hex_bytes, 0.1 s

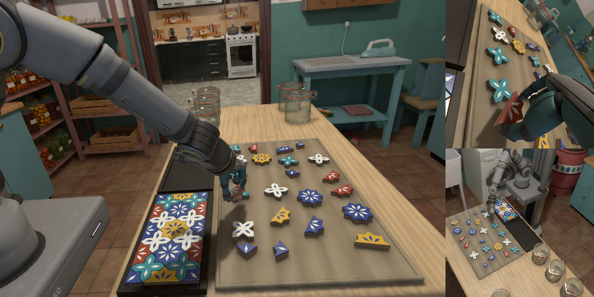R 1 380 527, 2 100 1, 63 -2 78, 27, tips 13 13 104, 13 67 105, 5 38 53. Base. Camera 1223, -4 44 90, 100 8 0

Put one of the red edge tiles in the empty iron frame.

92C82880B7FE7F9733DBD800800800800800800800800800800800800
